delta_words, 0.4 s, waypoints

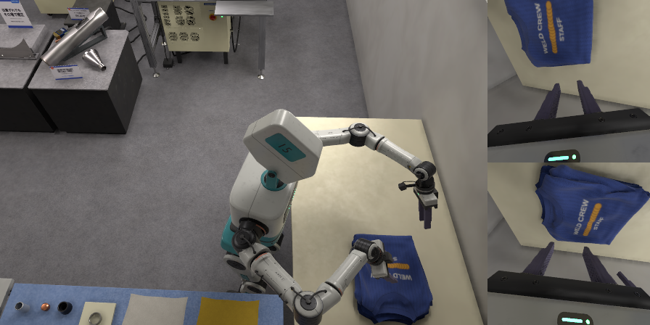R 543 1395 442, 59 80 -3, 5 0 100, 70. L 733 1405 648, 22 88 -42, 3 43 90, 41. Base. Camera 2446, -2 83 56, 100 2 0

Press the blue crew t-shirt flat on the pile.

R left 80 up 17 away 22 tipleft 5 L right 0 tipaway 0 B500500500
